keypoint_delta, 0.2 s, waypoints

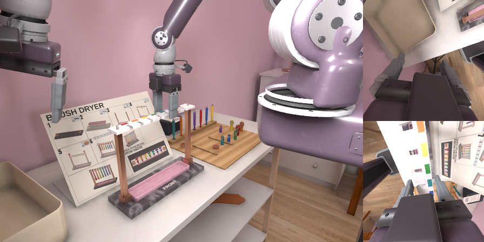R -53 230 709, -1 100 1, -74 -1 67, 56. L -277 119 390, -25 97 3, 95 24 18, 94. Base. Camera 486, 0 35 94, 100 1 0

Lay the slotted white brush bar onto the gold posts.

R500500500499500500499500500 L500500500500500500500500500 B500500500
